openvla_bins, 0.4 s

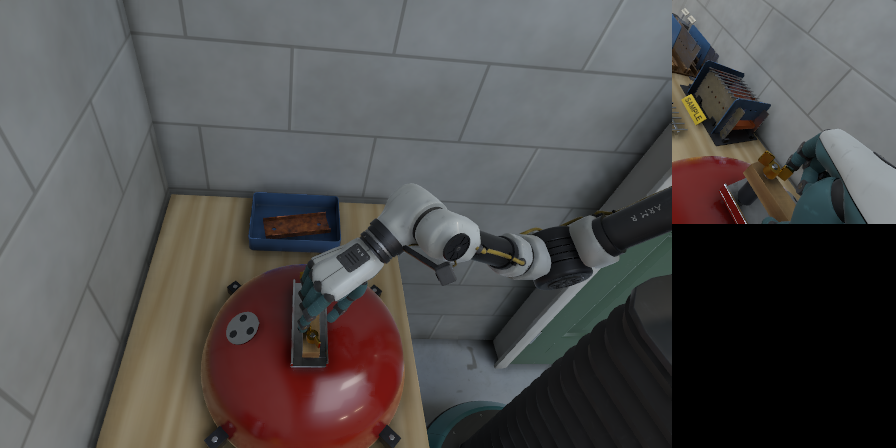R -26 149 676, -41 75 51, -71 10 -70, 28, tips 15 18 124, 15 78 126, 6 44 74, -10 40 66, -22 39 60. Base. Camera 808, 11 -66 -74

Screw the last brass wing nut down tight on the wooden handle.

150 135 125 128 128 128 70 128 128 128 128 127 128 128 128 128 128 128 128 128 128 128 128 128 128
